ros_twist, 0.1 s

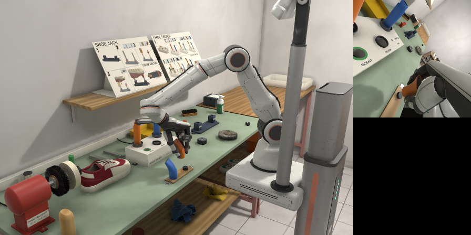R 425 189 98, -35 -6 -94, 10 -99 2, 28, tips 22 42 176, 34 93 178, 9 90 177, -14 61 79, -31 59 72. Base. Camera -444 1327 762, 59 -74 -32, -79 -62 0

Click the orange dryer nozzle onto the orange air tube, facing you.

twist: {linear: {x: 0.060, y: 0.011, z: 0.050}, angular: {x: -0.03, y: -0.01, z: 0.74}}
gripper: {position: 0.013}
thumb: {thumb_x: 0.000, thumb_y: 0.000, thumb_z: 0.000}
index: {index_x: 0.000, index_y: 0.000, index_z: 0.000}
middle: {middle_x: -0.004, middle_y: -0.011, middle_z: -0.005}
ring: {ring_x: 0.000, ring_y: 0.000, ring_z: 0.000}
little: {little_x: 0.000, little_y: 0.000, little_z: 0.000}
cmd_vel: {linear: {x: 0.000, y: 0.000}, angular: {z: 0.00}}
